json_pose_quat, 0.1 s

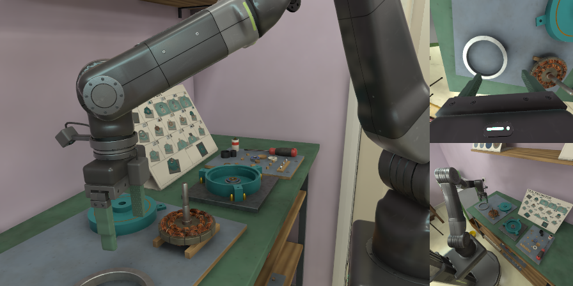R 515 276 131, 0 -1 -100, 19 -98 1, 90. Base. Camera 187 648 403, 39 -88 -28, -92 -40 -3
{"arm": {"position": [0.515, 0.276, 0.131], "rotation": [0.005, 0.995, 0.095, -0.001], "gripper": 0.090}, "base": [0.000, 0.000, 0.000]}

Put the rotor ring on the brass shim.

{"arm": {"position": [0.518, 0.317, 0.096], "rotation": [0.001, 0.993, 0.114, 0.003]}}
